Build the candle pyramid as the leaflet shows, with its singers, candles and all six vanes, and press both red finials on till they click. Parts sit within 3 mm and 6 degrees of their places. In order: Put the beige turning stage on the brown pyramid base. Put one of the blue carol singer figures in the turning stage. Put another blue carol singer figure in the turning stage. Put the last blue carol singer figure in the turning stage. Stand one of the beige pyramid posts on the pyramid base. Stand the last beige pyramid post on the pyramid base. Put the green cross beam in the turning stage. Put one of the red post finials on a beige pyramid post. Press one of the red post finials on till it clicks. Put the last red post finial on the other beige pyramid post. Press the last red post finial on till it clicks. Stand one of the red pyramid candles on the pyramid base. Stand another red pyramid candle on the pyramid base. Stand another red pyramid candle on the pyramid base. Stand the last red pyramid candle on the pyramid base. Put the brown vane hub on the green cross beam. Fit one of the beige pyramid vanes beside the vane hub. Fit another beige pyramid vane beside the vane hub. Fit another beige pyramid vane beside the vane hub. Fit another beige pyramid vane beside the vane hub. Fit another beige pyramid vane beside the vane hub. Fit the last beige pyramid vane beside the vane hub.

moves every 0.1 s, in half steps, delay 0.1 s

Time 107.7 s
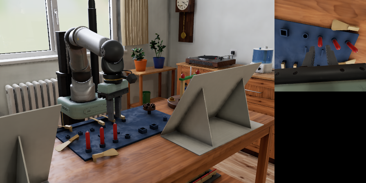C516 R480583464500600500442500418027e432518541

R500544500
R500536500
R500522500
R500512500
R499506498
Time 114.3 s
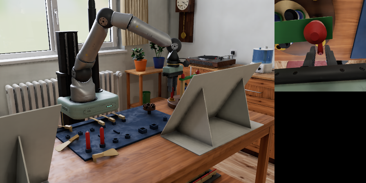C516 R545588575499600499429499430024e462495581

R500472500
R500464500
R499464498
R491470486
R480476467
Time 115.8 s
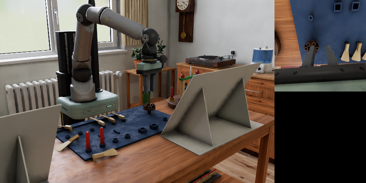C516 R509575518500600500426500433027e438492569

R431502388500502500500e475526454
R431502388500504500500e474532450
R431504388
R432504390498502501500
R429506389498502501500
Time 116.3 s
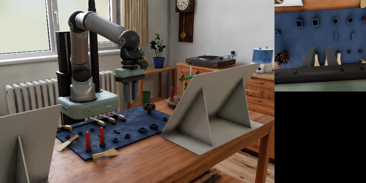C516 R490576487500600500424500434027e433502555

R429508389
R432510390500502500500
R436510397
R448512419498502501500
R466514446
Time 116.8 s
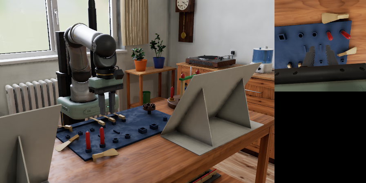C516 R471579458500600500423500436027e432519540

R484518474
R497522491
R499514498
hold
hold
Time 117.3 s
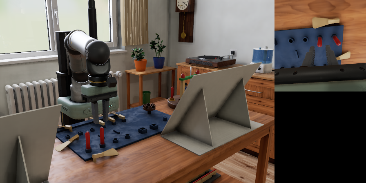C516 R469582455500600500423500436027e432523538

hold
R503508501
R503520501
R500536500
R500544500e487508492
R500538500e487508494
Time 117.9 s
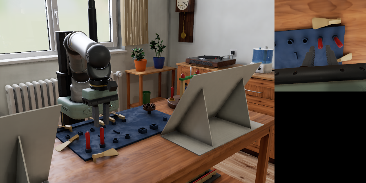C516 R469588456499600500423499436027e431524537

R500524500
R502512499499500498500
R500506500
hold
hold
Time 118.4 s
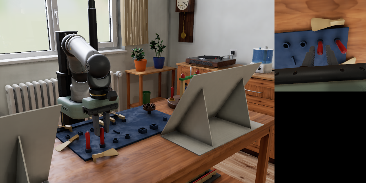C516 R470593456500600500423500436027e430525537

R500500500500500500473
hold
hold
hold
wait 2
R500488500
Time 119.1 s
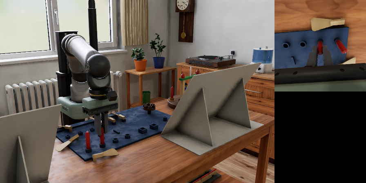C516 R470593456500600500423500436013e430525537

R500478500
R503472503
R507472508
R519472529
R534472554
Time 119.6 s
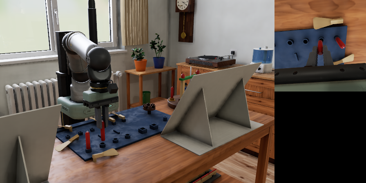C516 R472586459500600500423500436013e430520539

R551466580
R560462598
R565460607502498499500
R566462608
R566466608503498501500e511452555
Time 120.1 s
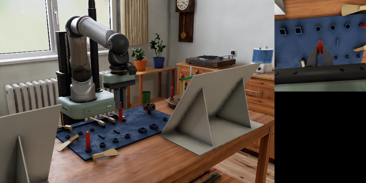C516 R490575488501600500424500435013e432502555

R567468608e512458553
R567470608500498500500e514462552
R568472610
R568474610502498499500
R569476607502496499500
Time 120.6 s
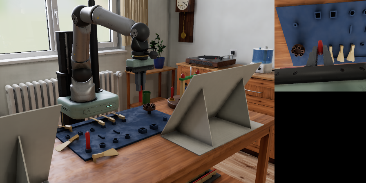C516 R509567518500600500425500434013e437491570

R569480607
R570484609
R572486608500498500500
R572490608
R574494608500498500500e536504517
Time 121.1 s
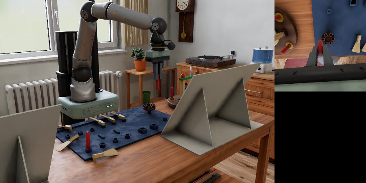C516 R527563546500600499426500432013e445488580

R574498608
R575504605502498499500
R578510606
R578518602500498500500
R578526602
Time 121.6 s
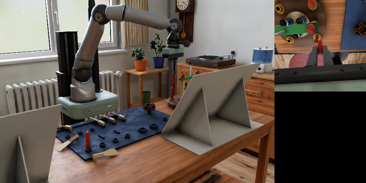C516 R548565575500600500428500431013e460492584

R579538597500498500500
R575548588e572544513
R564552569501498497500
R546550545
R525542523
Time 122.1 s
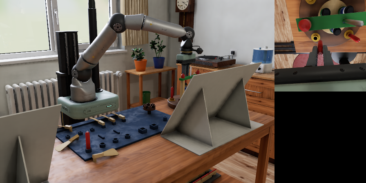C516 R567578597500600500429500430013e478503588

R509534507
R502518499
hold
R499500498
hold
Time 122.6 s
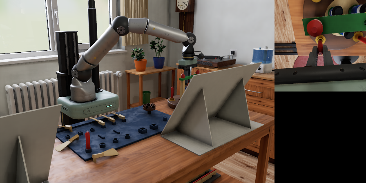C516 R568583597500600500429500430013e480505588

hold
R500502500
R500506500499500503500
R500508500
R500508500
R498508501
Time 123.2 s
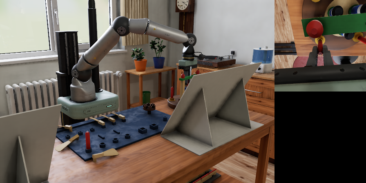C516 R568584597499600500429499430013e481506588

R500508500
R500508500
R500508500
R500508500
R500508500
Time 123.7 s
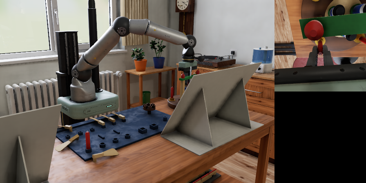C516 R568586597499600500429499430013e481506588

R500510500
R500510500
hold
hold
R500500500500500500511
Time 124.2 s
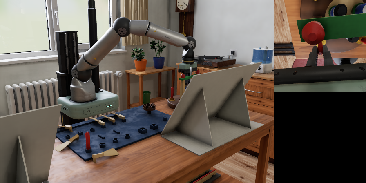C516 R568588597499600500429499430013e481507588

hold
hold
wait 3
R500488500
R500476500
R500468500
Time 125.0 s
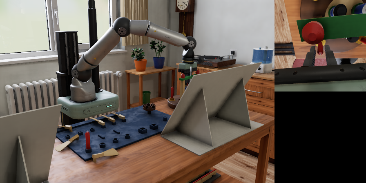C516 R568586597499600500429499430024e481506588

R499464498
R492466490
R481470477
R466472451
R448474425500502500500e447472470
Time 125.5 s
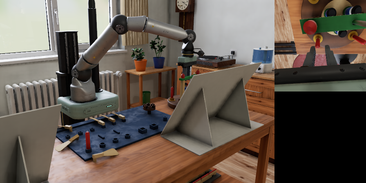C516 R565577594499600500429499430024e475501587

R436476408e437470465
R430482402
R427486401
R427488401501502502500
R429492400
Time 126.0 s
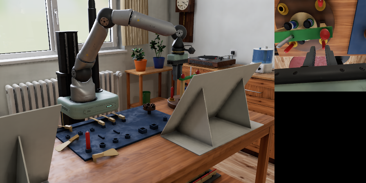C516 R546572567500600500428499431024e458493580

R429496400500502500500
R426496399e450492477
R426498399500502500503e455496473
R428500398e460498476
R429500400500502500500e464502477
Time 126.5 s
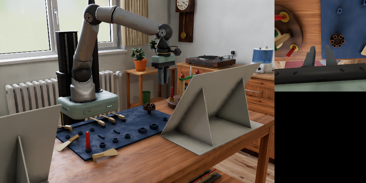C516 R524571537500600500427500432027e444491574

R429502400e467506473
R428504398498502501500e470510470
R426506399e472514468
R427508401500502500500e474518462
R427508401
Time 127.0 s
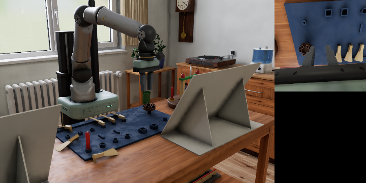C516 R506572511500600500426500433027e436494565

R429508400500502500500
R428510398
R428510398498502501500
R429510400498502501500
R429512400500502500500
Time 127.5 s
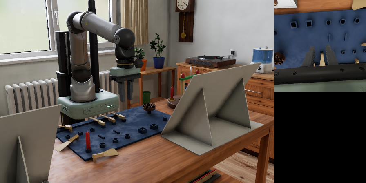C516 R483574480500600500424500435027e430504553

R426514399e484560442
R427512401e488568443
R430512404498502501500e501576442
R436514408
R452514430
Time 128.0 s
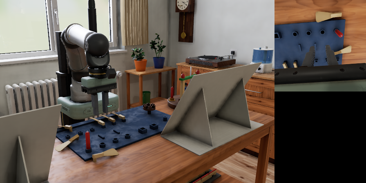C516 R465577455500600500423500436027e429524537

R467514454
R486516477
R497522492
R500514500
hold
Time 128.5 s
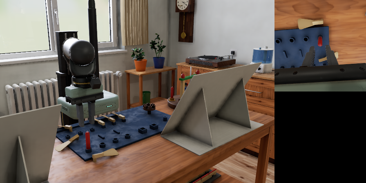C516 R459582447500600500423500436027e431533533

hold
hold
hold
R502512499
R502526499
R500542500
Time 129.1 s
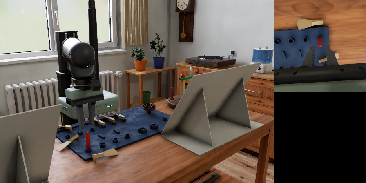C516 R459584447500600500423500436027e430533533

R500552500
R499546498
R499530498
R500516500
R500508500
